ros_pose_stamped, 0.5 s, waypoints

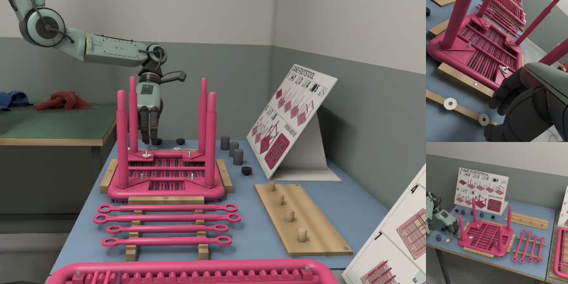R 443 220 47, 0 -1 -100, 13 -99 1, 26, tips 19 33 148, 30 79 150, 8 79 150, -13 48 80. Base. Camera 834 -947 372, -16 95 -27, 98 18 3
pose: {position: {x: 0.4432, y: 0.2203, z: 0.0469}, orientation: {x: 0.998, y: 0.064, z: -0.001, w: 0.004}}
gripper: {position: 0.0262}
thumb: {thumb_x: 0.0192, thumb_y: 0.0335, thumb_z: 0.1483}
index: {index_x: 0.0304, index_y: 0.0789, index_z: 0.1495}
middle: {middle_x: 0.0084, middle_y: 0.0786, middle_z: 0.1497}
ring: {ring_x: -0.0133, ring_y: 0.0481, ring_z: 0.0798}
base: {forward: 0.0000, left: 0.0000, turn_left: 0.000}

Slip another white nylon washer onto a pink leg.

pose: {position: {x: 0.4496, y: 0.2198, z: 0.0174}, orientation: {x: 0.998, y: 0.062, z: -0.002, w: -0.001}}
gripper: {position: 0.0267}
thumb: {thumb_x: 0.0192, thumb_y: 0.0331, thumb_z: 0.1483}
middle: {middle_x: 0.0084, middle_y: 0.0791, middle_z: 0.1497}
ring: {ring_x: -0.0134, ring_y: 0.0483, ring_z: 0.0793}
base: {forward: 0.0001, left: 0.0000, turn_left: 0.000}
